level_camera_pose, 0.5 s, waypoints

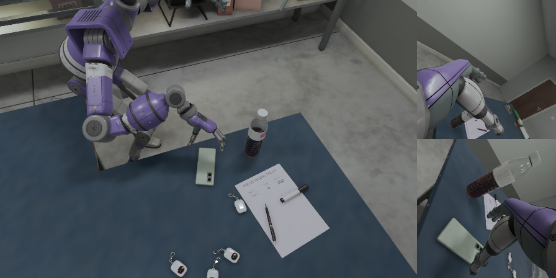R 22 905 603, 1 90 -43, 100 -5 -8, 96, tips 15 -13 123, 21 106 124, 4 106 125, -12 106 122. L 10 505 864, 25 14 -96, -96 -5 -26, 96, tips 15 12 123, 21 -106 124, 4 -106 125, -13 -107 122. Camera 1006, 3 82 57, 100 -4 0
R506726401501590457600495492096t500500500i500500500m500500500r500500500 L503626466525514404404495474096t500500500i500500500m500500500r500500500

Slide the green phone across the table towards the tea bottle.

done
